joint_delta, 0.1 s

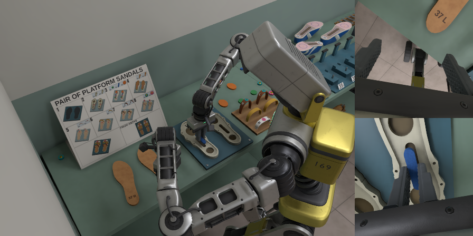R joints 96 24 -110 108 -90 72 -68, 384 -59 55, 0 0 -100, 50 87 0, 13. L joints 71 51 -72 114 81 -98 -122, 400 200 100, 0 0 -100, -5 -100 0, 90. Torso joints 378. Base. Camera 49 794 1060, 33 -64 -70, -90 -44 -3

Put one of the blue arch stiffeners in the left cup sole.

R496499499497499498498496 B500500500
